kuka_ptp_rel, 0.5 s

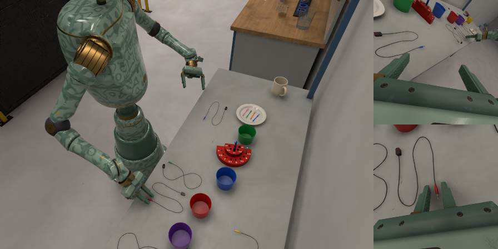R joints -40 24 27 99 -149 34 -12, 227 -541 18, 60 -22 -77, -34 -94 0, 24. L joints 19 41 -47 91 126 -51 129, 393 102 118, 16 -90 -40, -89 -30 34, 110. Torso joints 493. Base. Camera 450 -994 1033, -6 66 -75, 100 7 -2

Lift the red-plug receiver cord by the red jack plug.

R: PTP_REL {A1 0.44, A2 0.11, A3 -0.31, A4 -0.88, A5 0.41, A6 -0.58, A7 -0.27}
R: GRIP(0.3)
